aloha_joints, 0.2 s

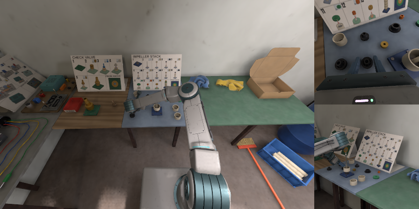R joints 6 79 66 98 54 -84 119, 641 268 832, 70 -21 -68, -30 -95 -1, 40. Torso joints 515. Camera 3 151 1525, 67 1 -74, 1 -100 0
[0.100, 1.370, 1.157, 1.715, 0.937, -1.460, 2.073, 0.37, 0.515]

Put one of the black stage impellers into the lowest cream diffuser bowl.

[0.100, 1.370, 1.157, 1.716, 0.937, -1.460, 2.073, 0.00, 0.515]
